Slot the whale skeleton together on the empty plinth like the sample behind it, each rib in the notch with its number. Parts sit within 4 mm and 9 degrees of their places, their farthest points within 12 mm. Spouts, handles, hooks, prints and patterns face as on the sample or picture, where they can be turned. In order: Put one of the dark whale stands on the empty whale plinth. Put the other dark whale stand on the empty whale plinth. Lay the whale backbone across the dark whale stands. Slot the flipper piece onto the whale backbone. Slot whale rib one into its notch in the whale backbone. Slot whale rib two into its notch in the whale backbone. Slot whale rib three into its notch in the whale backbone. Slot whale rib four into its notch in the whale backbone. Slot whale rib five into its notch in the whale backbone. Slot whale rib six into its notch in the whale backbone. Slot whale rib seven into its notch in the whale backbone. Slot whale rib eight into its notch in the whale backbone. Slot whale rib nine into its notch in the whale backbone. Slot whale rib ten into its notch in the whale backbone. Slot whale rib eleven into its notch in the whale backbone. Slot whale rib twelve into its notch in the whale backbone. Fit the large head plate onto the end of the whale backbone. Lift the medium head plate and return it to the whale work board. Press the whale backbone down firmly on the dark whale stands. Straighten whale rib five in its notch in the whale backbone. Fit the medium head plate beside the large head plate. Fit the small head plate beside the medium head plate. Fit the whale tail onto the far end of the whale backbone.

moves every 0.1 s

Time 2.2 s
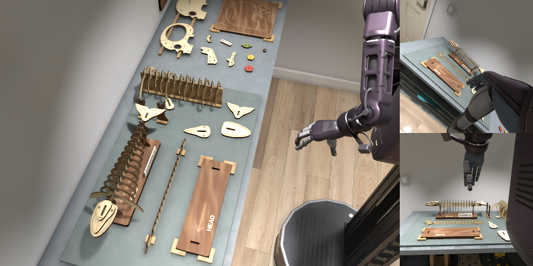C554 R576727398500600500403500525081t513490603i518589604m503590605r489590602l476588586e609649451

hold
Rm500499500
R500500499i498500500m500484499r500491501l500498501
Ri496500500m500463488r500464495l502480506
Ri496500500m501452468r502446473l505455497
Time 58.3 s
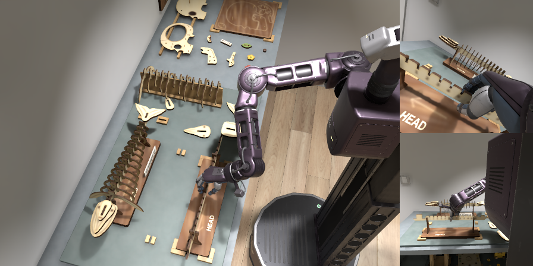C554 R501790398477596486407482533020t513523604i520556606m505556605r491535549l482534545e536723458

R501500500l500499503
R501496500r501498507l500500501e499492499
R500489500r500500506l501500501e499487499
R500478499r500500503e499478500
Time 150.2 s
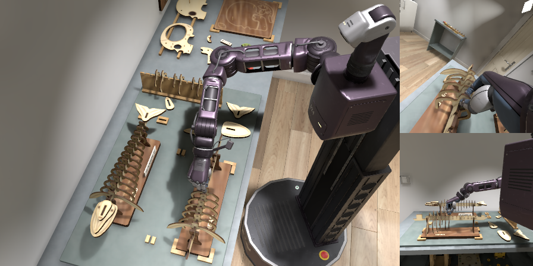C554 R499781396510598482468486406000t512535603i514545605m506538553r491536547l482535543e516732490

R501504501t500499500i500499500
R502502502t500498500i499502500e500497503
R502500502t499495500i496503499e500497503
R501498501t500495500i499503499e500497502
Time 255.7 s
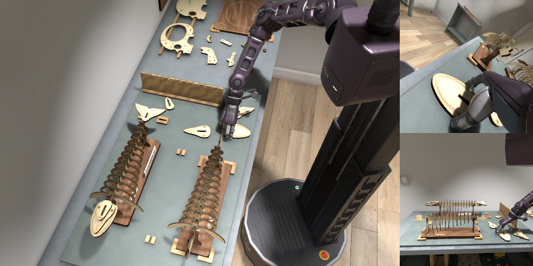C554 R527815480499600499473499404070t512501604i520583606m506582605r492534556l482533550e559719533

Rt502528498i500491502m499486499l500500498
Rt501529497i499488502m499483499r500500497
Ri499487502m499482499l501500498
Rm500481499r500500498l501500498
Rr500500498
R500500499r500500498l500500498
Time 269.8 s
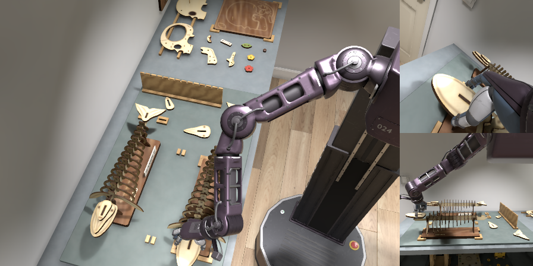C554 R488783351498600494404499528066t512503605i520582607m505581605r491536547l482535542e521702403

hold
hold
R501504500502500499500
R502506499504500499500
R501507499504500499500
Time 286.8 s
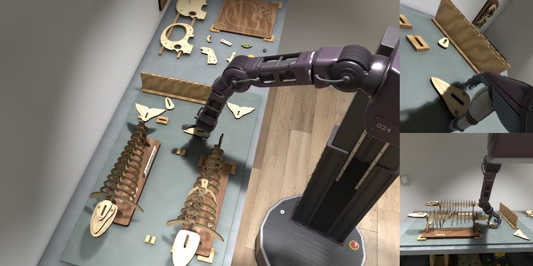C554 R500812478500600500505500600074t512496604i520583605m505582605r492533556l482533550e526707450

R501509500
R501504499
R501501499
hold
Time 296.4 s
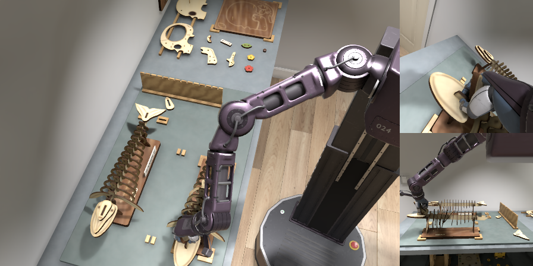C554 R486781353513599498405513528010t514534600i519555603m505558602r491536547l482535543e518692400

R505499499t499501501i500496500m500494500
R505500500500500501500t499503500i500496500m500494500
R504501500501500503500t499506499m500494500
R503502500502500505500t500509497i500496499
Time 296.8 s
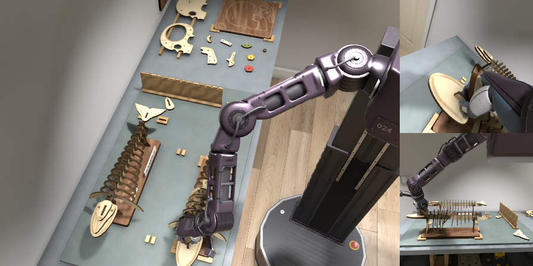C554 R488781353510599499404510528007t514532602i519550604m505554604r491536547l482535542e519693399

R503502500502500508500t500512496i500496499m500493498
R502502500502500508500t500514494i500495498m500492497
R502503501501500507500t500516493m499490497
R501503501501500505500i499495498m499492497
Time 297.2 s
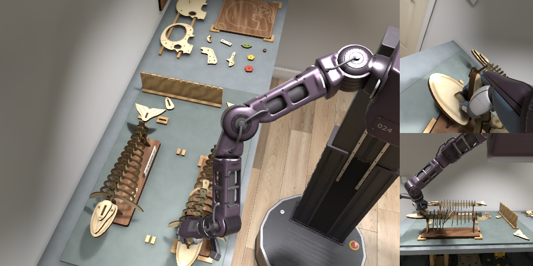C554 R488782353500600501404500528005t515533601i520549603m505552603r491536547l482535542e520694397

Rm499493498
hold
hold
Ri500505500
Ri499505500m500495499
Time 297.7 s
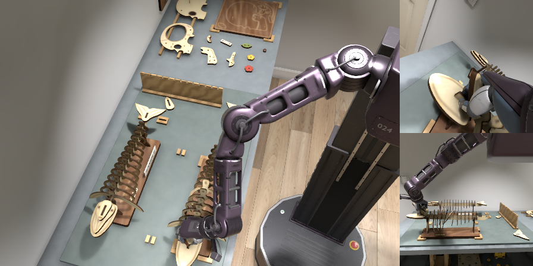C554 R488782353499600502404498528005t515534601i519549603m505552602r491536547l482535542e520694397

Ri499505500
Ri499505499
Ri500505499
Ri501502499m499493498
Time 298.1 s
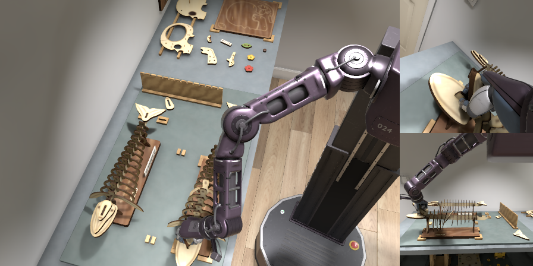C554 R488782353499600502404498528008t515534601i518556602m506554603r491536547l482535542e520694397

Ri501499500m499495498r500501500
hold
hold
hold
hold
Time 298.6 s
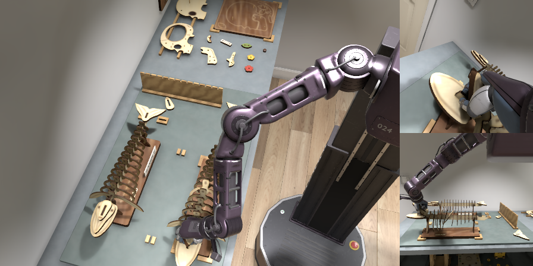C554 R488782353499600502404498528007t515535601i519555602m505555602r492536547l482535542e520694397

R502499501
R503496500
R503491500
R502485500e495488503
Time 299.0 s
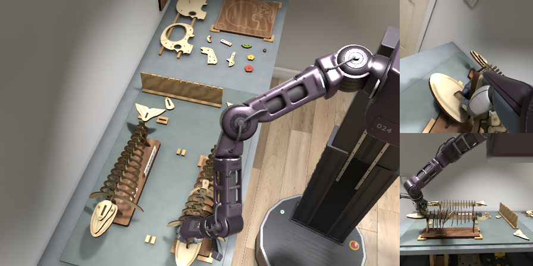C554 R488780353499600502404499528005t516537600i519555602m505555602r492536547l482535542e520693397

R501478500i500499501
R502474500
R502471500
R501471500
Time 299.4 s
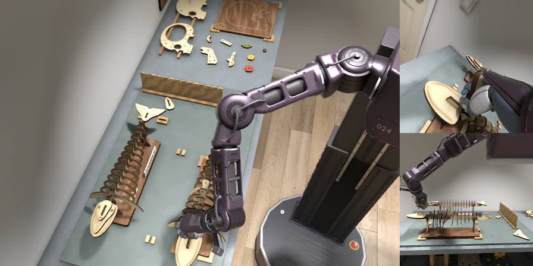C554 R488769353499600502404498528004t516538600i519554603m505554602r492536547l482535542e517687400

R501477500
R501486500
R501493500
hold
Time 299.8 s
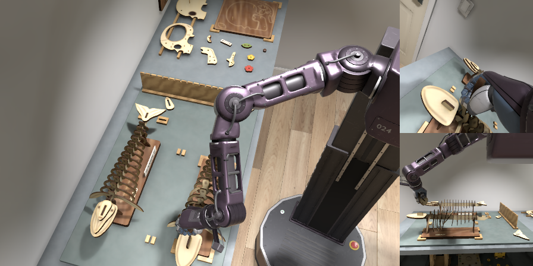C554 R488764353499600502404498528000t516541598i519554603m505552602r492536547l482535542e516683402

R502499500t498506497
hold
Rm500497500
hold
Rm500498500
R502500499
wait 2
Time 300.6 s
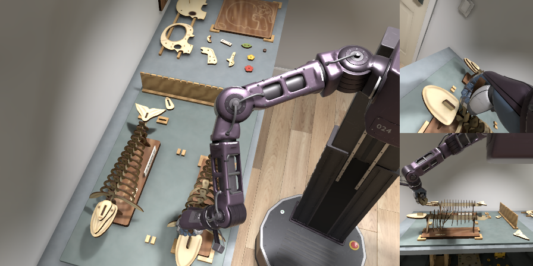C554 R488764352499600502404498528000t516541599i519554603m505553603r492536547l482535542e516683402

hold
R501499506500501500500
R500499513500502499500
R498498524501503499500e495494517
R496498534501503498500e494493526
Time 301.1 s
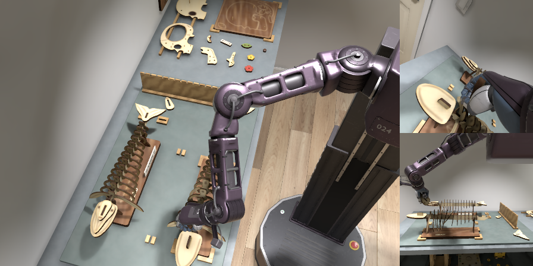C554 R488764357500600502405499530000t516541599i519554603m505553603r492536547l482535542e515682406

R496499543501504498500e494494535
R495499547502505497500e495495538
R495499548502506497500e497496538
R495498548502506497500e499497539
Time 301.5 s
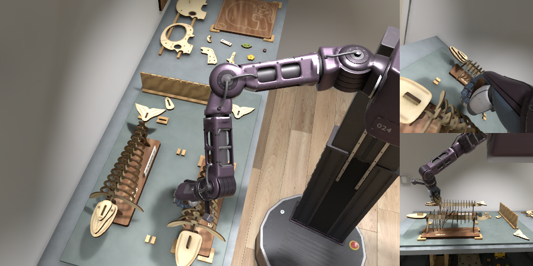C554 R485763376504600504407502537000t516541599i519554603m505553603r492536547l482535542e513680421

R497499548502506498500e501496539
R499500548502506498500e503497538
R501500547502506497500e504496535
R503500547502505497500
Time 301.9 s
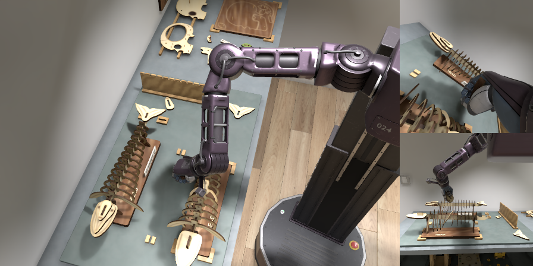C554 R484763396508599506411505545000t516541599i519554603m505553603r492536547l482535542e514678437

R505501547502506497500
R507501548503506497500
R509501548503506497500
R510501547502506497500
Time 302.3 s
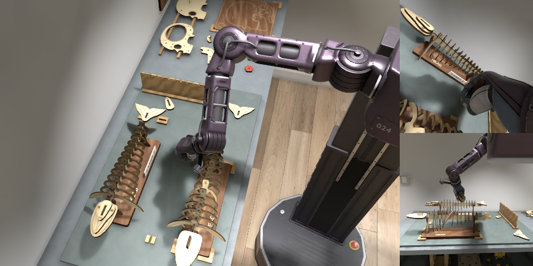C554 R487764416513599508415507552000t516541599i519554603m505553603r492536547l482535542e518677452

R511502546502507497500
R512502546503506497500
R511502546503506497500e513492526
R511502545502506497500
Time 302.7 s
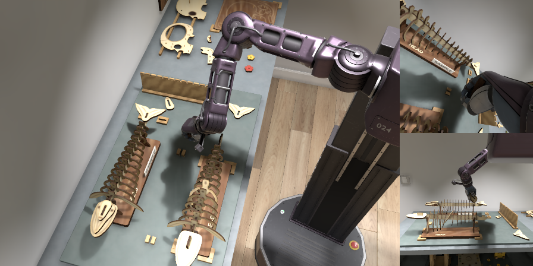C554 R491765436518598510420509560000t516541599i519554603m505553603r492536547l482535542e525675464

R511502546502507497500
R511501545502506497500
R511501546503506497500e513488515
R511502546503506497500
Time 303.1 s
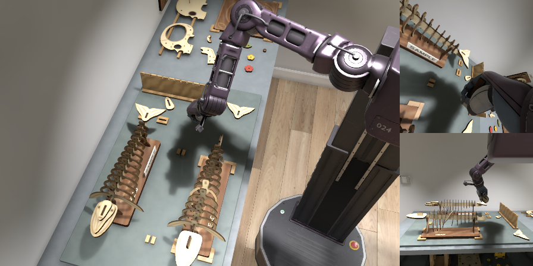C554 R496766456523597511426510567000t516541599i519554603m505553603r492536547l482535542e531671473

R511502546502507497500
R511502546502507497500
R511505545502506497500
R510510542502505497500
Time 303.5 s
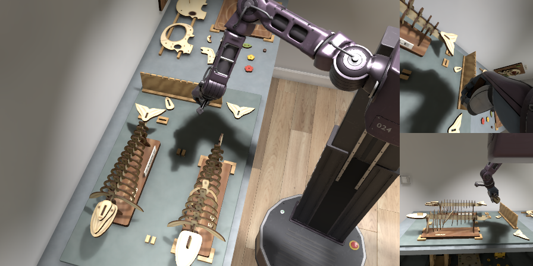C554 R501767475529595511433512574000t516541599i519554603m505553603r492536547l482535542e535667478

R510519535502505498500
R509527526502504499500e484511484
R506534515e474517471
R504537506501501499500e469524460
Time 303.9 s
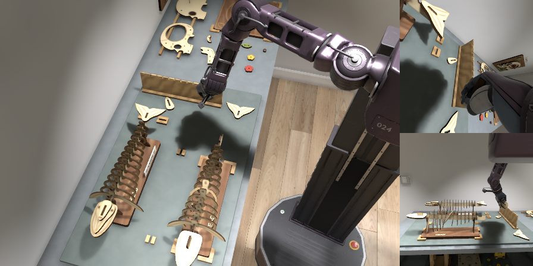C554 R504778487531594511438512578000t516541599i519554603m505553603r492536547l482535542e530671472

R504539500
R504539498
R504539498e488541464
R504539498e497544473
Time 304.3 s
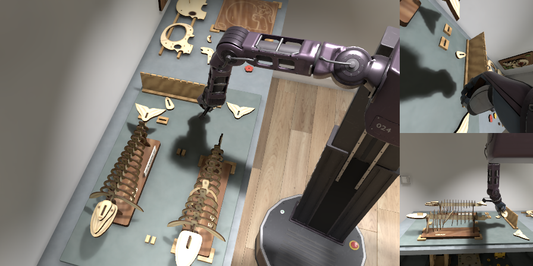C554 R505795487532594511438512578000t516541599i519554603m505553603r492536547l482535542e520686454

R506539499e504546481
R505535498e508541487
R504526499e509532492
R502516499e508520497
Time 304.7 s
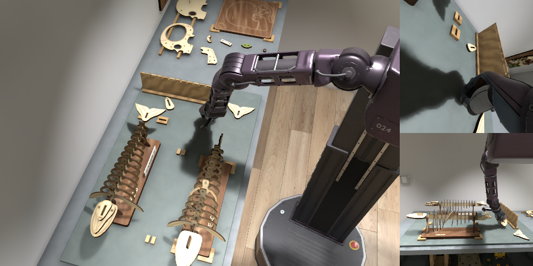C554 R507810487533594511439512578000t516541599i519554603m505553603r492536547l482535542e523702448

R501507499
hold
hold
R501498499
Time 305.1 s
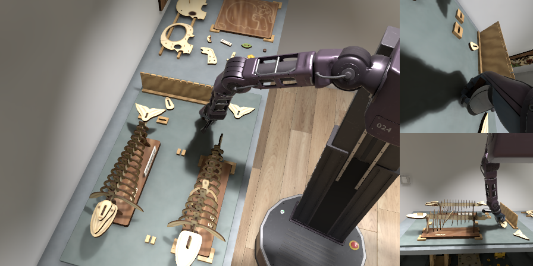C554 R507812487532594511438512578000t516541599i519554603m505553603r492536547l482535542e524705448

hold
hold
R501500499
R501502499
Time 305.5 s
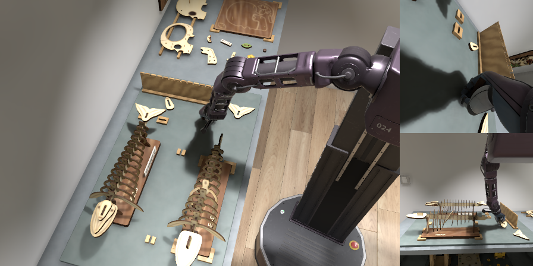C554 R507812487532594511438512578000t516541599i519554603m505553603r492536547l482535542e524705448

R502503499
R502504499e504505503
R502504499e504505503
R501503500e503505500
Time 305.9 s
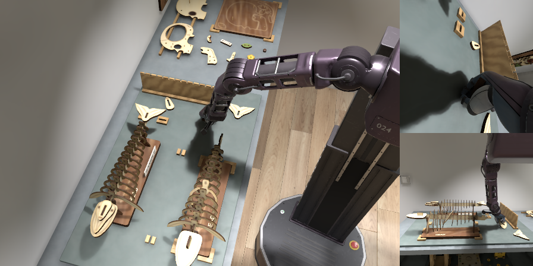C554 R507814487532594511438512578000t516541599i519553603m505553603r492536547l482535542e525707449

R502499499
R502498498i500502500m500497499
Ri501502500
Rm500496499
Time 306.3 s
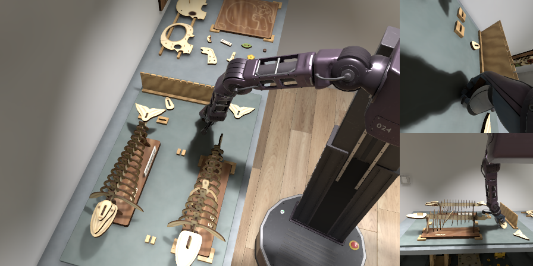C554 R507814487532594511438512578000t516541599i519554603m506552602r492536547l482535542e525707449

Ri501500500
hold
Rt498505497i499499500m499498499
Rt499502499m500499500
Rt500499500i500501500m500501500
Rt500497500i501504500m500503500
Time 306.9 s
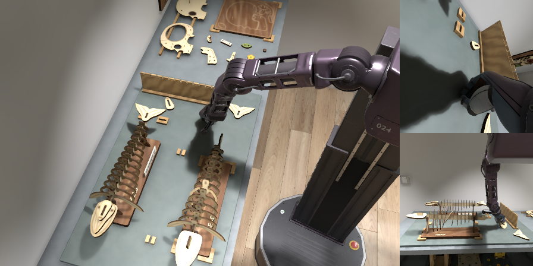C554 R507814487532594511438512578001t516540599i519554603m506553602r492536547l482535542e525707449

Rt500496500i501506500m500505500
Rt498474505i501518503m500518502r500499502l500499501
Rt497453504i501533502m500532502r500498506l501498505
R501499500t497458504i501536499m499533501r500499504l500499503
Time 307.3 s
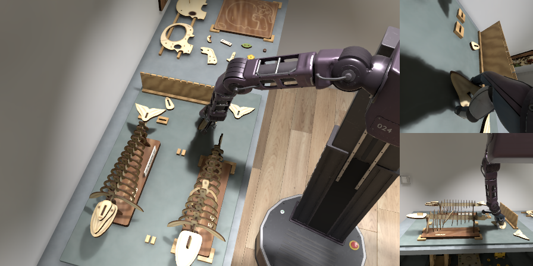C554 R507813487532594511438512578048t514509605i519562606m506576605r492535550l482534545e525706449

Rt498474500i500538495m499518500r500499505l501499505
Ri500532492m500504500r500499504
Ri500518493m500498501l500499503
R501500499i501507496r500500502
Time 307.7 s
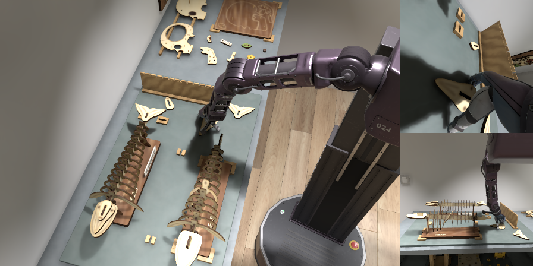C554 R507814488532594511438511578081t513493604i519599599m505586605r492534555l482533549e525707449

Ri501496502r500500501l500500501
Ri501490505
Ri500488506
Ri500491504
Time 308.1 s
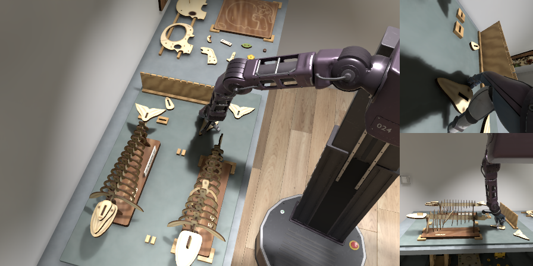C554 R507814488532594511438511578081t513493604i520593603m505586605r492534555l482533550e525707449

R502499499i500491503
R502499499i500490503
Ri501490503
Ri501491503
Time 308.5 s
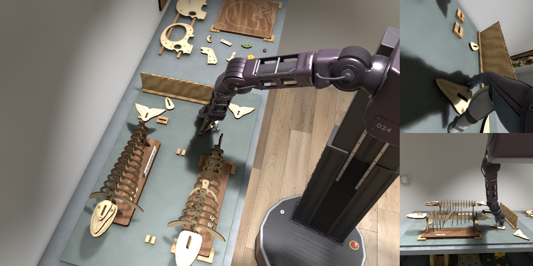C554 R506813488532594512438511578081t513493604i519589604m505586605r492534555l482533550e525706449

R502500498i501491503
R502500498i501491503
Ri501491502
R503500498i501492502
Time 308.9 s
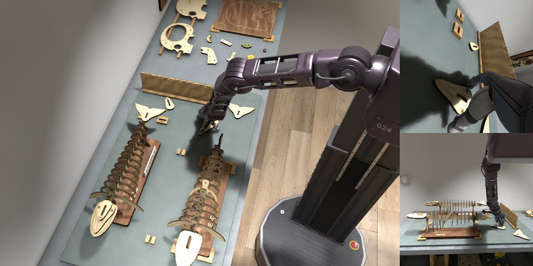C554 R506813488532594512438511578081t513493604i520586605m505586605r492534555l482533550e525706449

R503500498
R502500498
R502500499
R502500499
